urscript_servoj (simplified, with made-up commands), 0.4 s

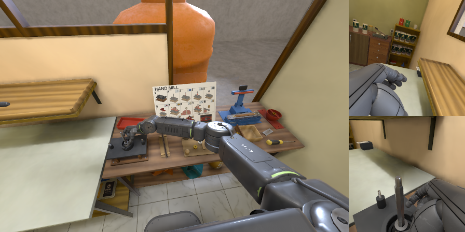R joints 62 5 -87 66 82 -28 33, 512 196 126, -35 55 -76, 84 55 1, 30, tips 12 10 105, 12 70 106, 6 36 62, -8 33 55, -18 32 48. L joints 13 142 -4 142 -111 78 5, 398 422 481, 79 25 -56, 30 -95 0, 81, tips 13 10 103, 18 -89 104, 3 -89 105, -11 -90 102, -24 -88 86. Torso joints 776. Base. Head -9 46. Camera 133 -10 667, 69 -11 -72, -15 -99 0
right: servoj([1.0884, 0.0806, -1.5132, 1.1591, 1.4256, -0.4941, 0.5706])
right: rq_move(159)
right: set_thumb([0.012, 0.010, 0.105])
right: set_index([0.012, 0.070, 0.106])
right: set_middle([0.006, 0.036, 0.062])
right: set_ring([-0.008, 0.033, 0.055])
right: set_little([-0.018, 0.032, 0.048])
left: servoj([0.2310, 2.4801, -0.0725, 2.4834, -1.9384, 1.3625, 0.0943])
left: rq_move(0)
left: set_thumb([0.013, 0.010, 0.103])
left: set_index([0.018, -0.089, 0.104])
left: set_middle([0.003, -0.089, 0.105])
left: set_ring([-0.011, -0.090, 0.102])
left: set_little([-0.024, -0.088, 0.086])
set_torso([0.776])
set_base([0.000, 0.000, 0.0000])
set_head([-0.1503, 0.7992])

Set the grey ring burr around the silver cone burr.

right: servoj([1.0974, 0.3537, -1.4832, 1.4498, 1.1497, -0.5038, 0.9375])
right: rq_move(118)
right: set_thumb([0.012, 0.001, 0.105])
right: set_index([0.013, 0.078, 0.106])
right: set_middle([0.006, 0.037, 0.061])
right: set_little([-0.018, 0.032, 0.049])
left: servoj([0.2320, 2.4807, -0.0718, 2.4842, -1.9371, 1.3630, 0.0942])
set_base([0.000, 0.000, -0.0001])
